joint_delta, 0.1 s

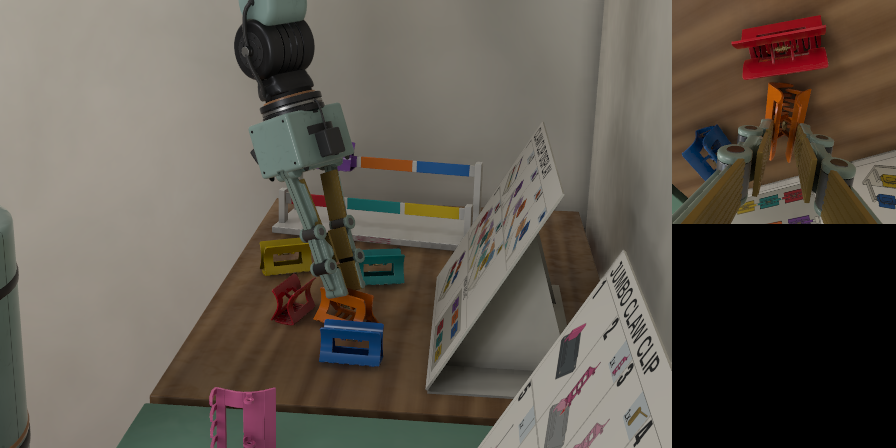R joints 45 43 135 84 -22 -6, 345 -488 854, -20 -32 -93, 84 -54 0, 25. Torso joints 160. Camera -1140 -656 1386, 95 11 -29, 12 -99 1

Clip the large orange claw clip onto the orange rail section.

R498489505501498495499
